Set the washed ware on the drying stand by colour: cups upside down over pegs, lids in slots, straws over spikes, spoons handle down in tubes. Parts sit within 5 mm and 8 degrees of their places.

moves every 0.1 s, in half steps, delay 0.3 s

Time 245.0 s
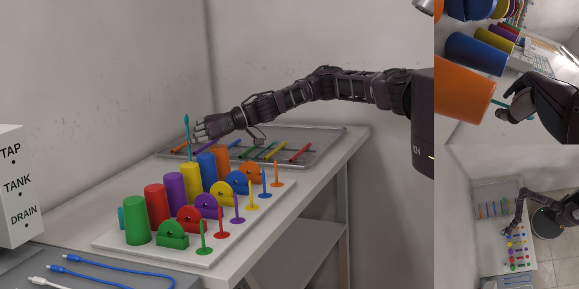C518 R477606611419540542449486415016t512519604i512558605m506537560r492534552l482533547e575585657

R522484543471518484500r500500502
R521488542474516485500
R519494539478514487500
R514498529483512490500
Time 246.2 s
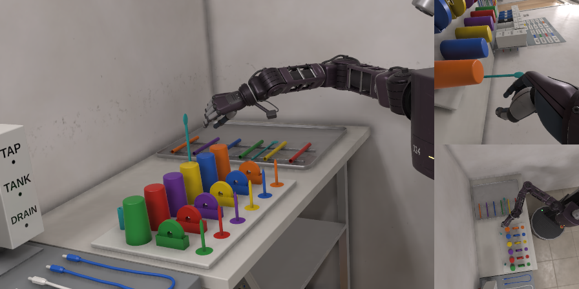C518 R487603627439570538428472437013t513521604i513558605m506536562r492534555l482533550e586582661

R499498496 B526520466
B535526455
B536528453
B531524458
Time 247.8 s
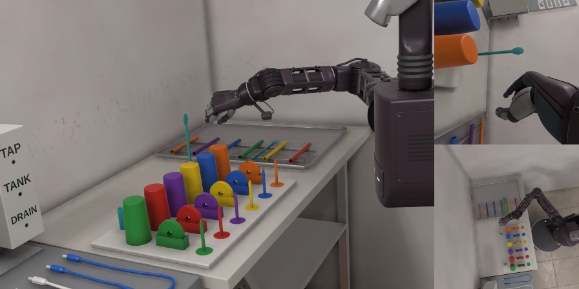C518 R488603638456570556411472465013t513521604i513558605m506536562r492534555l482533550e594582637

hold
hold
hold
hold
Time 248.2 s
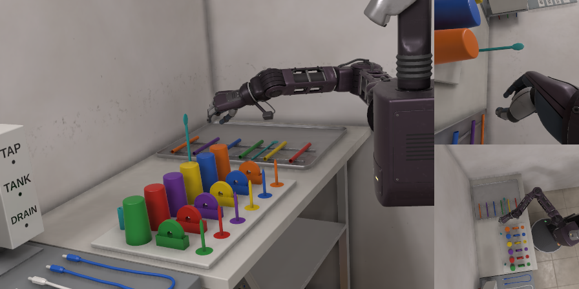C518 R490603639456570556410472466013t513521604i513558605m506536562r492534555l482533550e594582637

R509500506494504499500
R517502512486508498500
R528506524478512497500
R534510532472514496500
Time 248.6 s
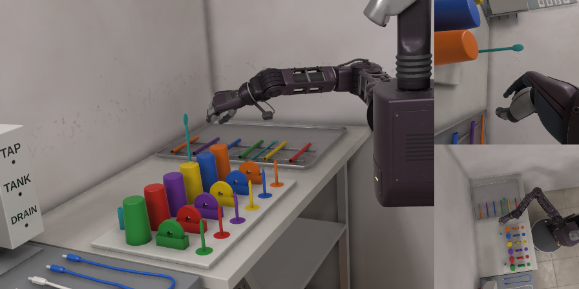C518 R490603639457571556410472466013t513521604i513558605m506536562r492534555l482533550e595582636

R539514536469516495500
R539516536468518494500
R539518536465518493500
R539520536465518493500
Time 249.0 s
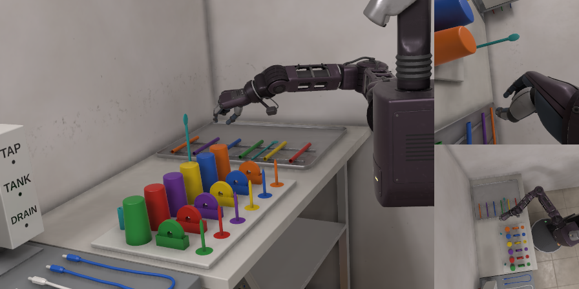C518 R495605644463580548407470478013t513521604i513558605m506536562r492534555l482533550e598581636

R539524536466520495500
R539526536466520495500
R539526536465518493500
R539526536465518493500
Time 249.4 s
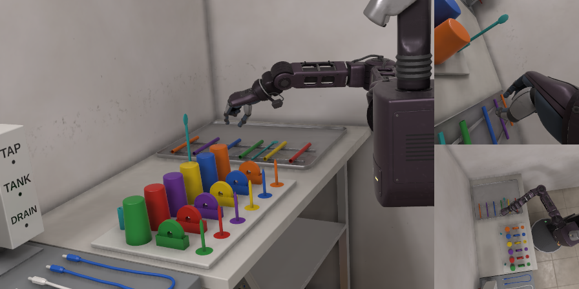C518 R504610652472591530404471499013t513521604i513558605m506536562r492534555l482533550e605580635

R538528534468518494500
R536530535468518494500
R535532534466518495500
R535534534465518493500
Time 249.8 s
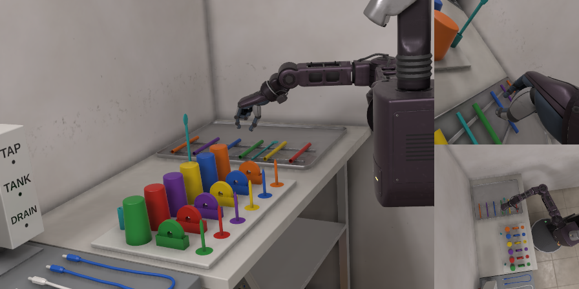C518 R511615658478597513404476516013t513521604i513558605m506536562r492534555l482533550e608579634

R535536534467518492500
R534536532468518494500
R531534529469518495500
R529532526472516496500
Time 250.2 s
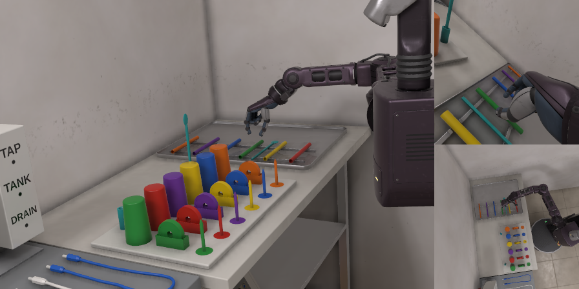C518 R520622665483598489407487534013t513521604i513558605m506536562r492534555l482533550e609579634

R521524519479512495500
R514518512485508496500
R506508505
hold
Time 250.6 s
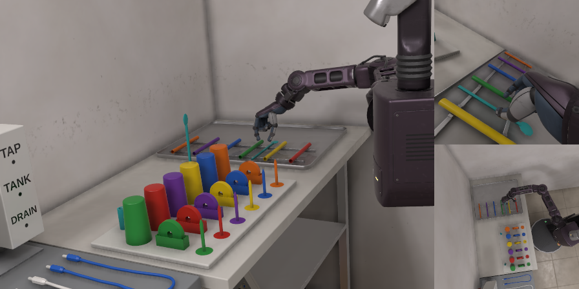C518 R525628670483595474411497545013t513521604i513558605m506536562r492534555l482533550e608580634

hold
hold
hold
hold
R499500498
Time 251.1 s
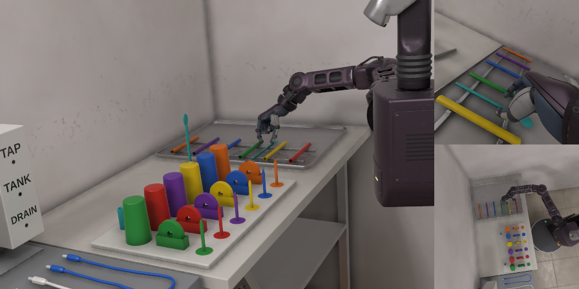C518 R526630671484594470412500547013t513521604i513558605m506536562r492534555l482533550e607580635

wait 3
R498510497t500505500i500495500
R499522496
R499526496i501494500
R500522497t500504500i501494500
R499514498t500504500i501494500
R499508498t500504500i501494500
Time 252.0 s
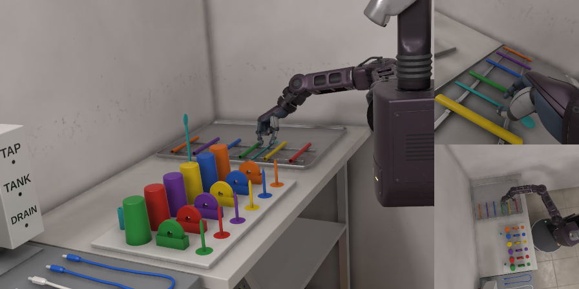C518 R526633671484594470412500547007t513525604i513554606m506537562r492534555l482533550e607581635

Rt500504500i501494500
Rt499504500i500494499
Rt500502499i500496498
Rt501506498i501493497m500500498r500500499l500500499
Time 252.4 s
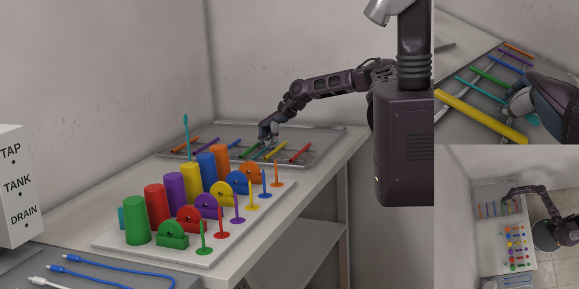C518 R526636671484594470412500547000t513530605i514547606m506537562r492534555l482533550e606581635

Ri501494498m500500497r500500498l500500498
Rt501507498
Ri501494498m500500497r500500498l501500498
R498486497
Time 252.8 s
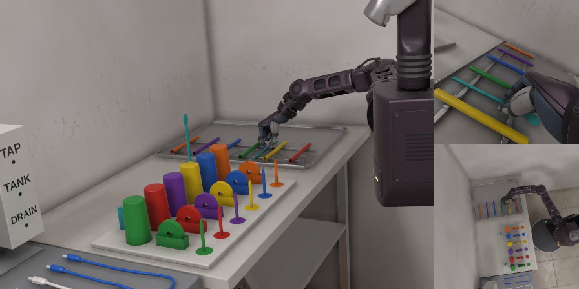C518 R526636671484594470412500547000t513530605i514545605m506537562r492534555l482533550e606581635

R498464497503498500500m500500497r500500498l501500498
R496436491507496502500
R494410485512492503500
R487396475518488504500r500501498l500501499e513494498
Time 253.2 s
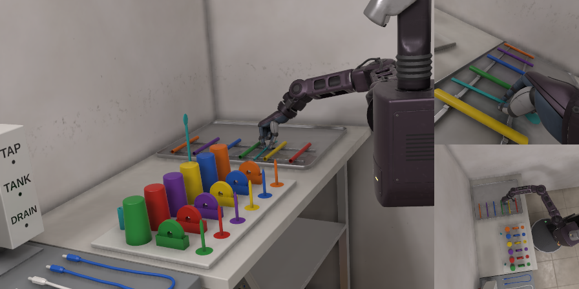C518 R526635671484594470412500547000t513530604i514545606m506537558r492534552l482533547e606581635

R475392463522484506500e507502500
R463402447526480508500
R453418430529478509500
R444438417532476509500
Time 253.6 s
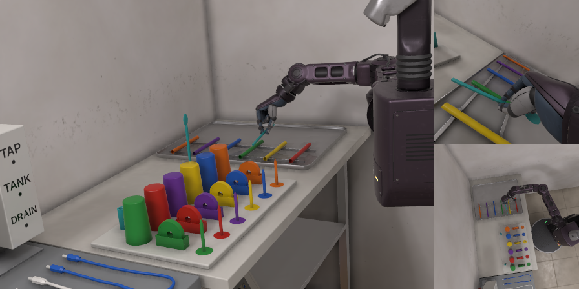C518 R524617668483596478409493541000t513530604i514545606m506537556r492535550l482533546e610579634

R436452408533476511500
R433462403533476511500
R433468403530476510500
R432472401532474509500
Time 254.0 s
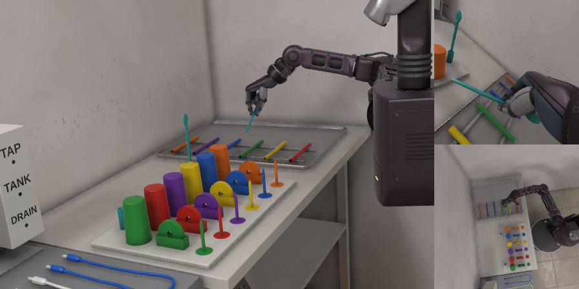C518 R516603657480598493405483526000t513530604i514545606m506537556r492535549l482534545e608579634

R432472401532476509500
R432472401533476511500
R433472403531476512500
R435472402530476510500
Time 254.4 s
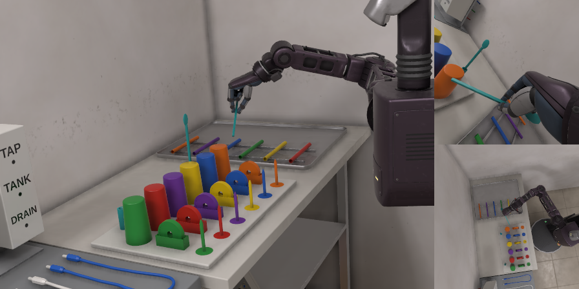C518 R501595636472595513404472502000t513530604i514545606m506537556r492535549l482534545e597580636

R435472402532476509500
R435472402532476509500
R433472403533476511500
R433472403533476511500e405494473
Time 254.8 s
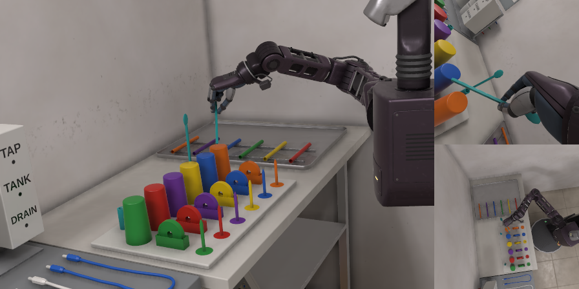C518 R489590620464590526407467483000t513530604i514545606m506537556r492535549l482534545e585580636

R435474402533476511500e405490466
R435478402533476511500e407488459
R436484403532476509500
R437492405533476511500
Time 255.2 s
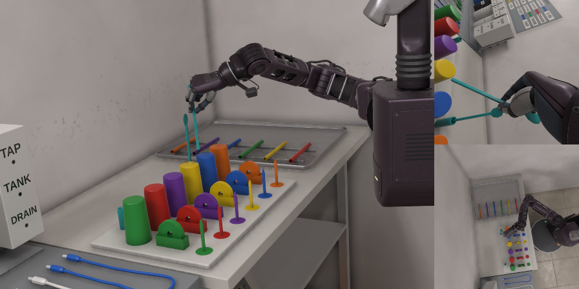C518 R474584599452578539415468458000t513530604i514545606m506537556r492535549l482534545e560580631

R437500405533476511500
R437510405533476511500
R437518405533476511500
R438528409531476512500e440508442
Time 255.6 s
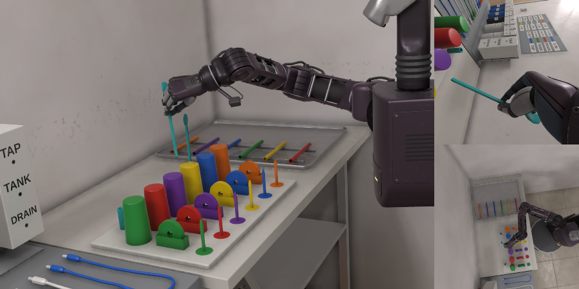C518 R460581581440565546425474439000t513530604i514545606m506537556r492535549l482534545e544579621

R439538411530476510500e447510442
R443542413530476510500
R445544416530478510500
R453534430526482508500
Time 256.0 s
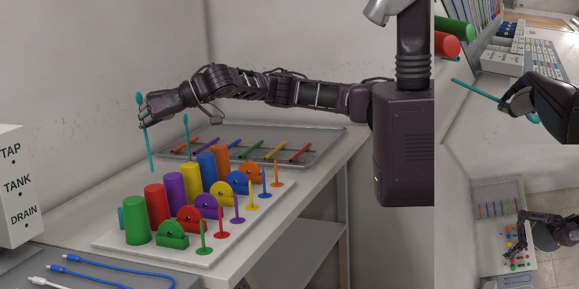C518 R449584565430552549436484425000t513530604i514545606m506537556r492535549l482534545e534580612

R466528448519486506500
R482516469511490504500
R492508486
hold
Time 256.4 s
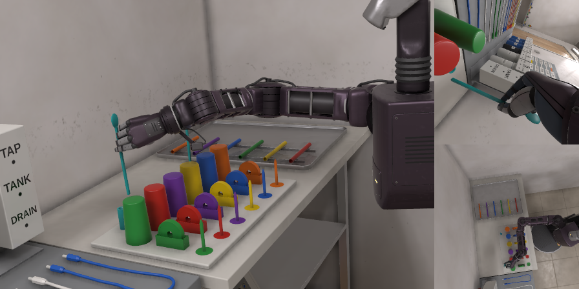C518 R436592547419536546450498414000t513530604i514545606m506537556r492535549l482534545e523583598

hold
hold
hold
R503498498
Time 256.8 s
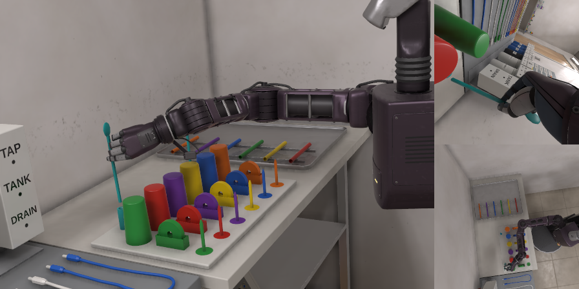C518 R434594545417534544453500412000t513530604i514545606m506537556r492535549l482534545e523584597

R506498498
hold
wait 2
R503498498498500501500
R503498498494500502500
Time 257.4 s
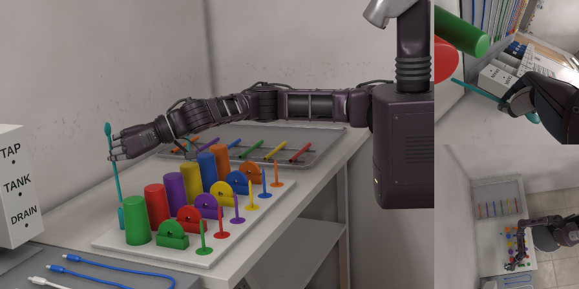C518 R435594545417534545453500412000t513530604i514545606m506537556r492535549l482534545e523584597

R503498498492500503500
R503500498492500503500
R503510498
R502522496
R502534496
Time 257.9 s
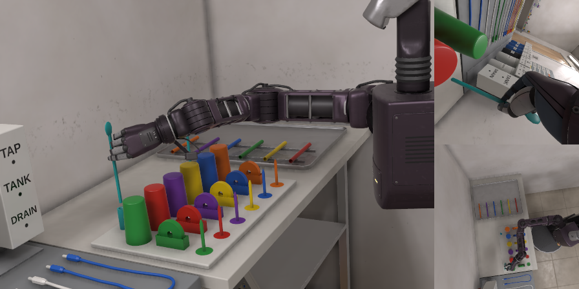C518 R435594545417535543453495412000t513530604i514545606m506537556r492535549l482534545e523585598

R502542496
R502546499
R502550499
R502542499e504524499
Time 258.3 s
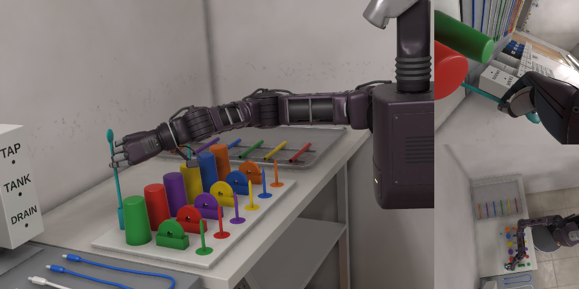C518 R435599544416535543453494412000t513530604i514545606m506537556r492535549l482534545e523588598

R502532496e503516498
R502516496e502506499
hold
hold
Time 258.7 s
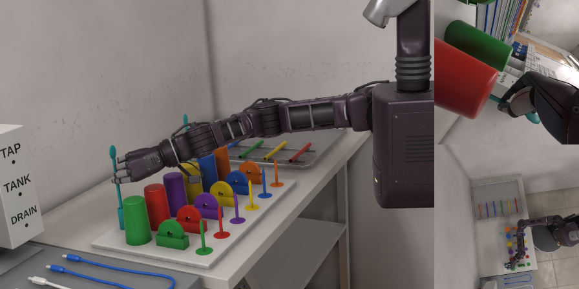C518 R435608545416535543453494412000t513530604i514545606m506537556r492535549l482534545e524594598

hold
hold
hold
hold
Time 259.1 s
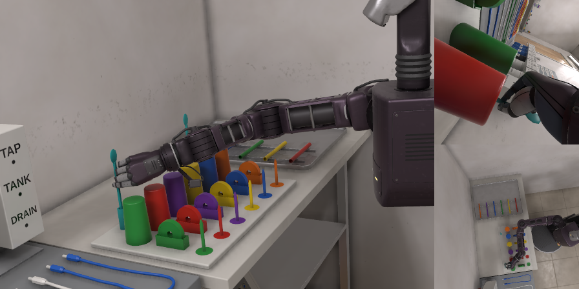C518 R435609544416535543453494412000t513530604i514545606m506537556r492535549l482534545e524595598

R502500499500502500500t501506499i501496499
Rt500502500i500499500
R500498497500502500500t500499500i500501500
R505498496t500496500i499502500
R520490493t500494499i499504499
